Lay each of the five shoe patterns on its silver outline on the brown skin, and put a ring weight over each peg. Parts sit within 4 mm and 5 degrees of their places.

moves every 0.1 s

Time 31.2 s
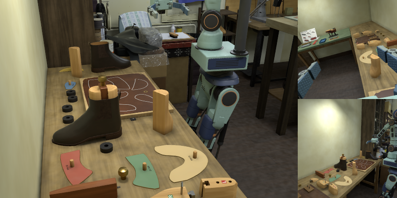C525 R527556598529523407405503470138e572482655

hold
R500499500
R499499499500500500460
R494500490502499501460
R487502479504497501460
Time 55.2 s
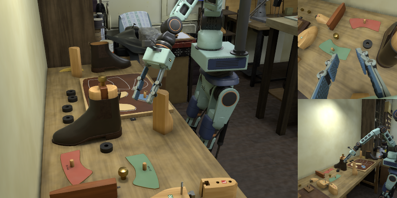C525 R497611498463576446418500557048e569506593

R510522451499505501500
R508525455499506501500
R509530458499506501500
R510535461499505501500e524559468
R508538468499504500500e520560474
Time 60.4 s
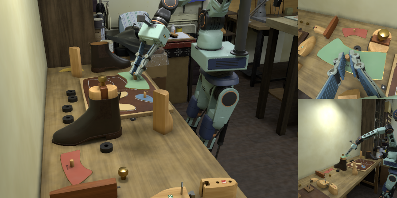C525 R490590515459574447421500562012e590506592

R489488552501499500500e491473532
R489491552501499500500e490475533
R490495553501499500500e488477534
R490497553501499500500e487480534
R490500553501498500500e487483533
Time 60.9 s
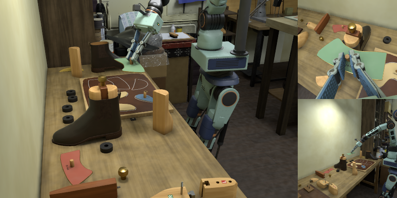C525 R485585543460574446420500560012e584492612

R489503553e486486531
R490505552500499499500e486488529
R490508552e486491526
R490511552501499500500e486494520
R491513551501498500500e487497512
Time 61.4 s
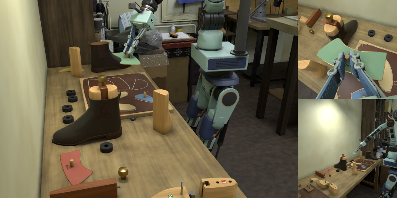C525 R480589572461574445418500558012e576486627

R491516550e486500502
R491520548501499500500e482504493
R491523547501499500500e477508485
R492526546e471512480
R492529544501499500500e464516479
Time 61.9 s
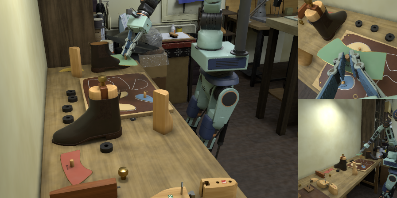C525 R475600598462574444417500556012e565489623

R493533542e457522479
R493537539501499499500
R494540536
R494543532500499500500
R495545527e447538494
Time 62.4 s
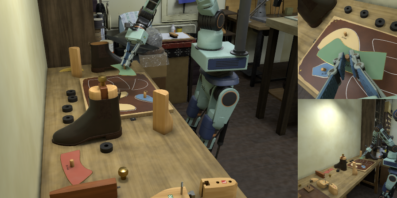C525 R472620619464574444416500554012e538503615

R497546521e453540495
R499542514e462536498
R499534510501500500500e472529500
R499523506e482521500
R500514502
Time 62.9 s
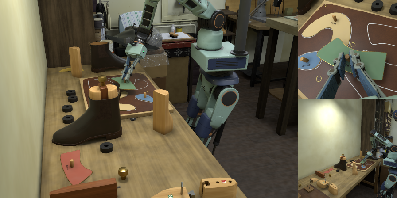C525 R470640626464574444415500553012e519521615

R501505500
hold
hold
hold
B500498500
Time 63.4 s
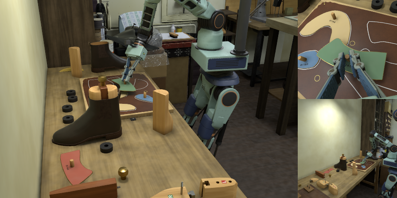C525 R471641626464575444416499554012e518521614

B501493500
B502485500
B503477500
B504472500
B505469500
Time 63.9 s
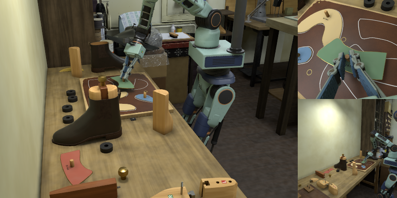C525 R468641637464575444416499554012e516521623

B505468500
B504470500
R500500500 B503473500
B503479500
B502486500
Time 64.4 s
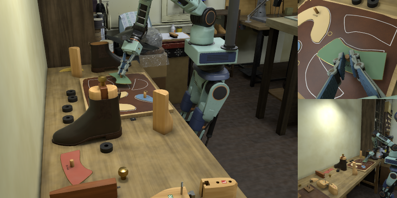C525 R463641651464574444416500553012e511522638

B501494500
R500500499500500500500
hold
R500500500
hold
hold
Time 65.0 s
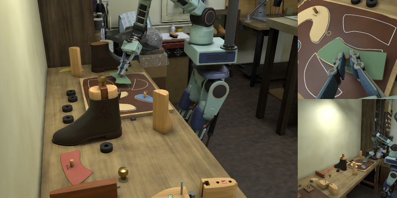C525 R463641651464574444415500553012e511522639

R498504496
R495509493500499500500
R494512492
R495512493
R498509496
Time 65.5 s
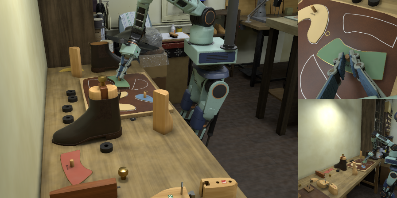C525 R461646648465574443415500553012e509525638

R500506499
hold
hold
hold
R499500500500500500535
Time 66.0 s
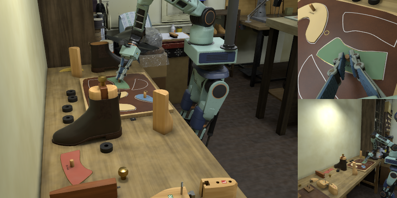C525 R461647648465574443415500553013e508526638

hold
hold
hold
hold
hold
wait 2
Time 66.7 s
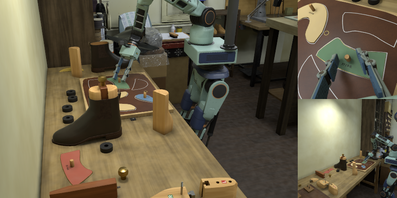C525 R461647648465574443415500553048e508526638

R500487500
R499473501e515479501
R494461506500501500500e520472504
R487456511500502500500e521470509
R479456519500503500500e516474513
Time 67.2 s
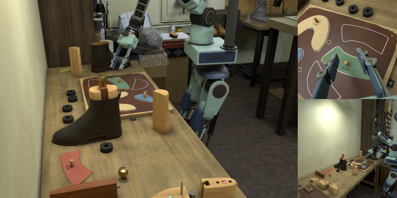C525 R457630651463574444416499555048e516515640

R473461525500505500500e509483514
R468467530501506499500e501491514
R466472531501506499500e496496514
R464474533500507500500e491501514
R464477534500507500500e488505514
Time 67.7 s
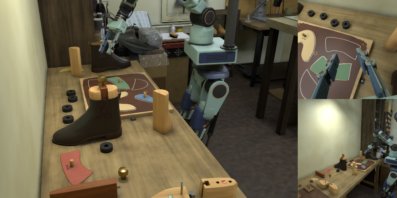C525 R440613668458576449423500564048e516510648

R463480535501507500500e485507515
R461482535501507500500e483510516
R461485535500507501500e482512517
R461487536500508501500e481515518
R461490537500508500500e480517519
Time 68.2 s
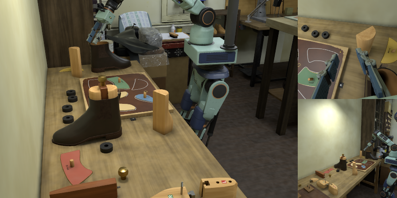C525 R419604688453577456432500573048e507517657

R460493537501508500500e479519522
R460497537501508501500e480521524
R460501537500508501500e480524526
R461508537500508501500e479528529
R462516535501508501500e481530529
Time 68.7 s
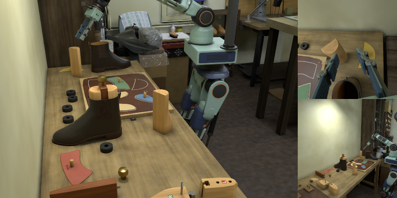C525 R398605709449578464443501582048e495530671

R470524528501507501500e484530524
R479527520500505501500e488527518
R487524512
R493518505
R498509501
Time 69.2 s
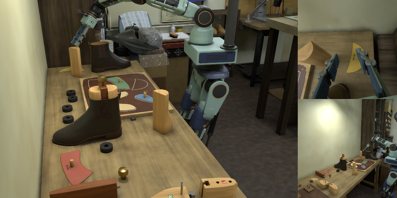C525 R389617716447578466447501585048e489543681

hold
R500500500
hold
R499501501
R493506503500499500500
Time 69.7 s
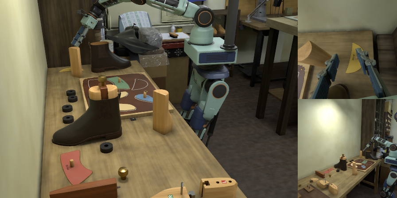C525 R389618717446578467447500585048e489543681

R486512506500498500500
R483523506500497500500
R484532504500497500500
R487537501
R491538499500499501500
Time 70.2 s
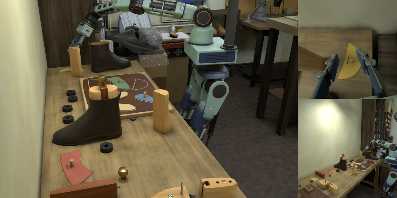C525 R381633719449578464443501582048e487558692

R495540498e498528504
R497539498
R498533498
R499525500
R500517500
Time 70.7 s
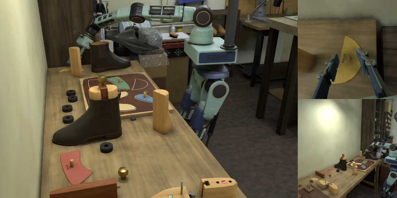C525 R380651718449578464443500582048e486571696

R500511500
R500505500
hold
hold
hold
R500500500500500500460
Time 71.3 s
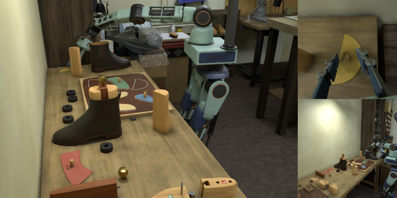C525 R380653718448578464443500582048e486572696

R500500500500500500460
R500500500500500500460
R500500500500500500460
hold
hold
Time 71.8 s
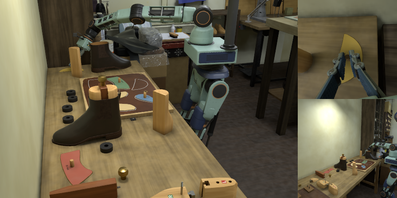C525 R380653718448578464443500582013e486572696

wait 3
Re501495507
hold
Re503488514
Re504483521
Re504488517
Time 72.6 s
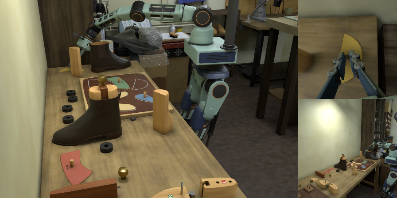C525 R380653718448578464443500582012e487568701

Re503493514
Re504493512
Re504494512
R500499500e504496514
Re505497515
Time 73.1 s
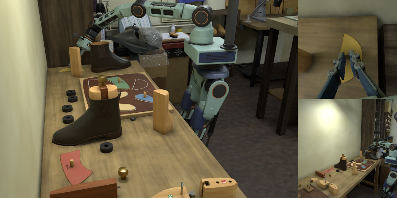C525 R380653718448578464443500582012e489565708

Re505498514
Re505499513
R500500500e505501513
R499497501e506500512
R497487500
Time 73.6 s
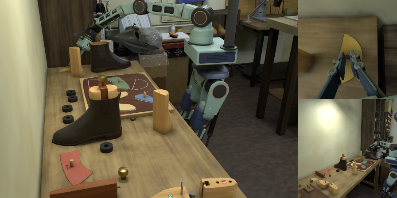C525 R380652718448578464443500582012e492564715

R494474499500501500500
R492460498500503500500
R493451499500504500500
R495445501499506501500
R499445503499508501500
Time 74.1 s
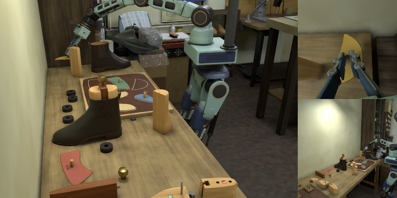C525 R376631718445577467449500586012e494551712

R505445505499510502500
R511446506499511502500
R521451508499513502500
R530456509499516502500
R539465508499518502500
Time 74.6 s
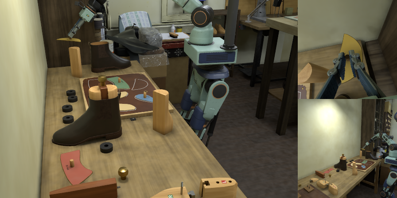C525 R385603721435574480470499596012e507520708

R544474507499518501500
R548483506499518501500
R551489505499519500500
R553496502500519500500
R553501500500519500500
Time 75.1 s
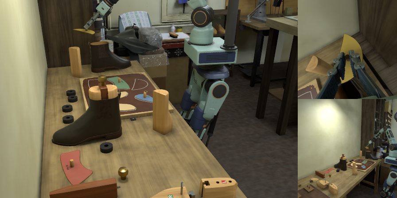C525 R411593724430571504506500600012e530496698

R552505499500518499500
R552509498499518499500
R551513496499519499500
R551516494500519498500e516490468
R548519492500519498500e512493470
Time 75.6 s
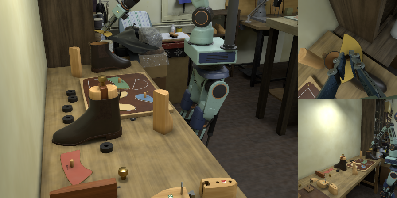C525 R439597722435571528540501592012e546487686

R546521490499519498500e509496481
R544524489499519497500
R540524487499519497500
R535525484498519497500
R532526481498519497500
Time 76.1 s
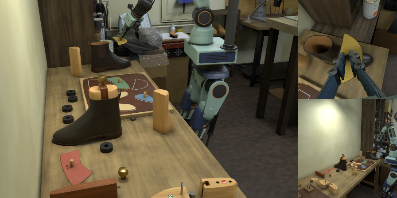C525 R462608715451574547569501572012e548486678

R527528479498519497500
R523528477497519498500
R517527478497517498500
R512524479497514498500
R507518482498510499500
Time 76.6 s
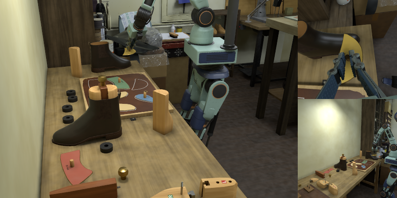C525 R473622704471577556589501546012e535491672

R504513487499506500500
R502507493499503500500
hold
hold
hold
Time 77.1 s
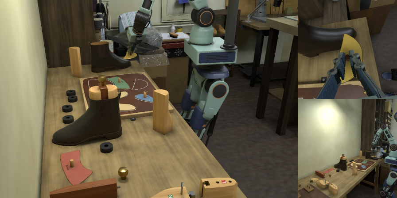C525 R474626700474578557592501540012e532493670

hold
B500502500
B499506500
B498510500
B498514500
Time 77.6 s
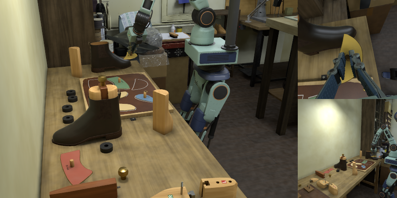C525 R475626698474578557592501540012e532493667

B498518500
B497522500
B497525500
B496528500
B496531500
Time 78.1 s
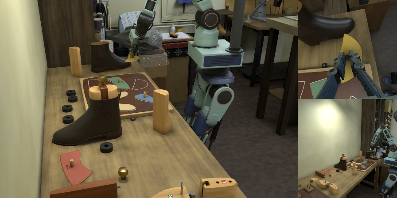C525 R479626685474578557592501540012e536493656

B495533500
B495534500
B495536500
B495538500
B495538500
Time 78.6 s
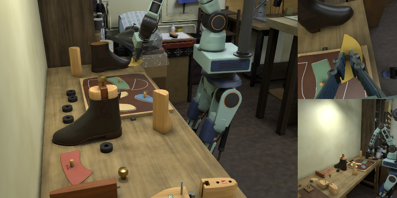C525 R484626666474578557592501540012e541493637

B495538500
B495537500
B495537500
B495537500
B495535500
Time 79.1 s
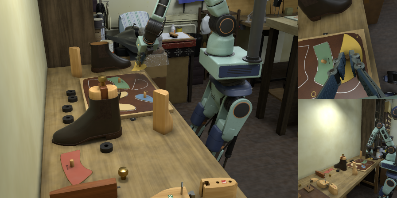C525 R490626646474578557592501540012e547493617

B496532500
B496530499
B496528499
B497524500
B497521501
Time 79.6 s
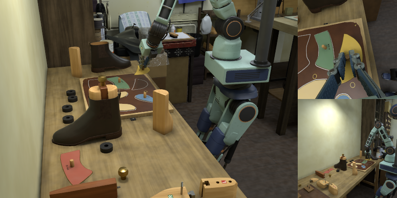C525 R494625632474578557592501540012e551493602

B498517500
B498513500
B499510500
B499506500
hold
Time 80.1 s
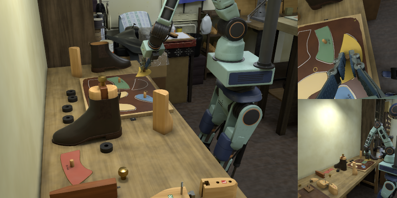C525 R496626626474578557592501540012e553493595

hold
hold
hold
hold
R498507504
R497515507
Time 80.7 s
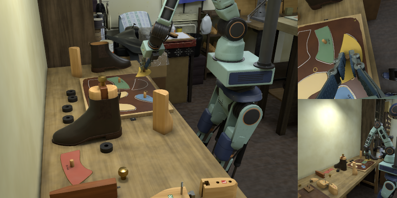C525 R495626627474578557592501540012e552494595

R495524511
R494528513
R494528514
R495524512
R496517508
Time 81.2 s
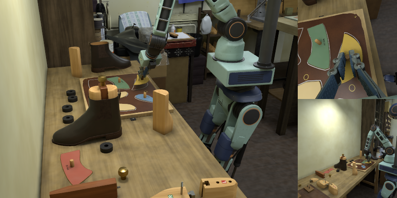C525 R493640633475578557592501540012e539503594

R498510504
R499505502
hold
hold
hold
R499503504
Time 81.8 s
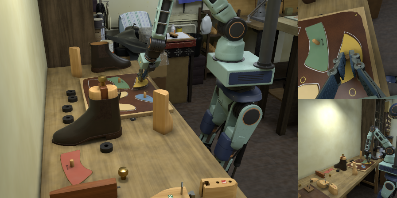C525 R492643635474578557592501540012e536505594

R497506509
R496509511501499500500
R496510510
R497508505500500501500
R499506501
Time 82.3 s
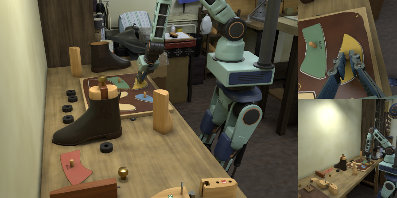C525 R490648639474578557592501540012e532509596

hold
hold
R501502500500500500535
hold
hold
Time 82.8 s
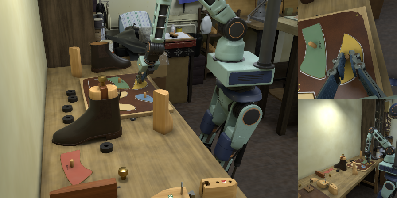C525 R490648639474577558592501540018e531509595

hold
hold
hold
hold
hold
R500487500
